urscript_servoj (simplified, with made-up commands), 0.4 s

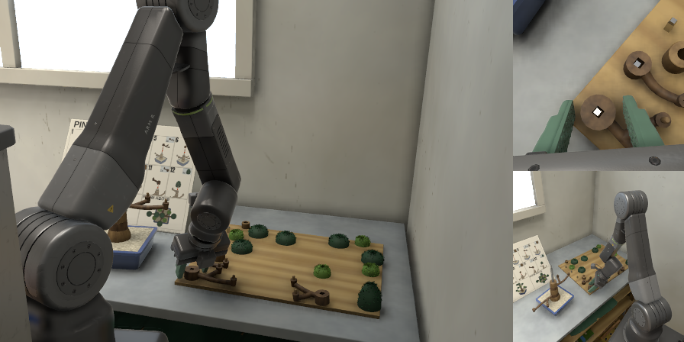R joints 30 44 109 72 30 53, 435 -117 30, 45 29 -84, 54 -84 0, 48. Torso joints 465. Base. Camera -518 -308 555, 95 5 -29, 6 -100 2
servoj([0.5206, 0.7654, 1.9037, 1.2492, 0.5257, 0.9209])
rq_move(143)
set_torso([0.465])
set_base([0.000, 0.000, 0.0000])

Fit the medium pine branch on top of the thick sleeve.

servoj([0.5218, 0.7665, 1.9036, 1.2486, 0.5264, 0.9200])
rq_move(187)
set_base([0.000, 0.000, -0.0001])
